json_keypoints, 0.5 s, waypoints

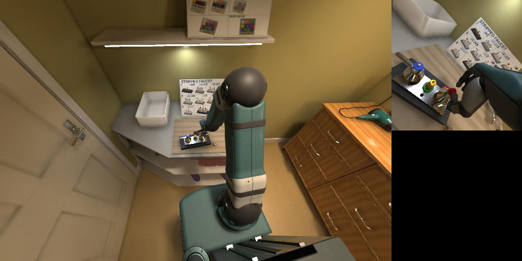R 534 -4 118, 0 0 -100, 100 -4 0, 10, tips 18 29 106, 18 64 108, 6 43 74. Base. Head -12 52. Camera 14 157 821, 61 -13 -78, -21 -98 0
{"arm": {"points": [533.8, -3.9, 238.3, 519.3, -3.4, 118.3, 548.9, -4.6, 118.4], "thumb": [17.6, 29.2, 106.4], "index": [17.5, 64.3, 107.7], "middle": [6.4, 43.2, 74.0]}, "base": [0.0, 0.0, 0.000], "head": [-0.211, 0.900]}

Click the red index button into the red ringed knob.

{"arm": {"points": [533.6, -3.6, 238.3, 524.0, -3.5, 118.2, 544.1, -4.4, 118.3], "thumb": [17.6, 34.2, 106.4], "index": [18.4, 55.3, 107.8], "middle": [6.4, 43.4, 73.8]}}
